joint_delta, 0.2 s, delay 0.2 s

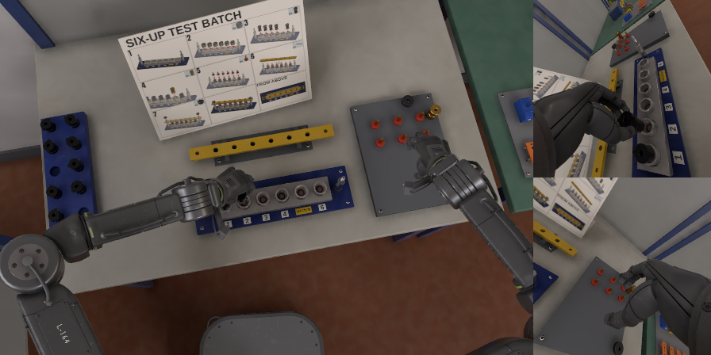R joints 112 75 -113 106 74 -56 37, 541 -370 183, 0 0 -100, 100 0 0, 52, tips 13 7 105, 20 71 105, 6 72 105, -8 33 56, -18 32 50. L joints 98 33 -111 107 73 -39 31, 506 17 104, 0 1 -100, -61 79 1, 20, tips 13 -22 104, 20 -55 105, 5 -54 105, -8 -34 48, -18 -34 43. Torso joints 749. Base. Camera 264 -34 1170, 25 -1 -97, -6 -100 0

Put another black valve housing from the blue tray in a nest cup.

Rt500500500i500500500m500500500r500500500l500500500 L476488498493465510520485t502487496i499507497m500505498r500500500l500500500 B500500500
